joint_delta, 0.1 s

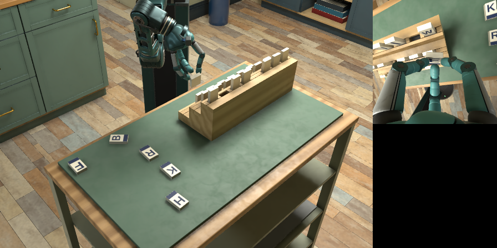R joints 0 43 114 71 -111 143, 517 153 1062, 20 37 -91, 2 -93 -37, 18, tips 0 -23 152, 20 12 153, 5 -3 138. Torso joints 610. Base. Camera 1662 196 1776, -77 -4 -63, -5 100 0

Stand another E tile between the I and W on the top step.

R456466572498537396485t500525487i469481478m500500500 B500500500
